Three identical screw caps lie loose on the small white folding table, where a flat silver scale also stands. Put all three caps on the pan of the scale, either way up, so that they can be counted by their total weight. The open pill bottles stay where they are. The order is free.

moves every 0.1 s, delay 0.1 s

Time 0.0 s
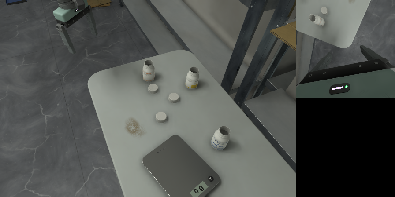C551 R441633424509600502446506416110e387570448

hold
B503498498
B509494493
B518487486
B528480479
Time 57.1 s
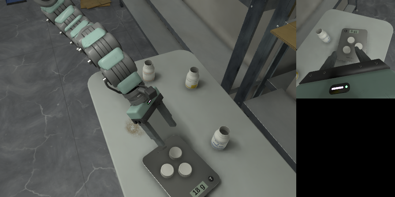C551 R515656341554578468450499414070e451617409

R490488506
R497496503501500501500
hold
hold
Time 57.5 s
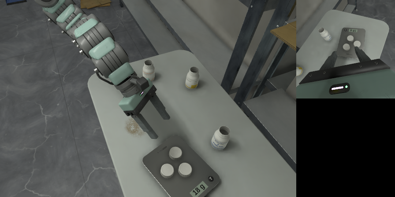C551 R511652343553579469450500414070e451616412

hold
hold
hold
hold
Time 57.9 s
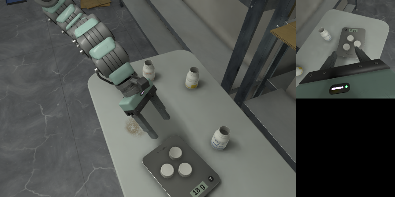C551 R511652343553579469450500414070e451615412

hold
hold
hold
hold
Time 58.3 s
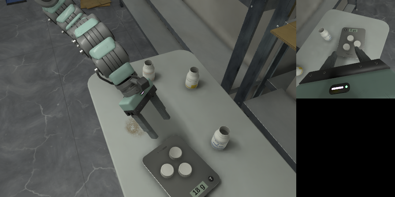C551 R511652343553579469450500414070e451615412

done
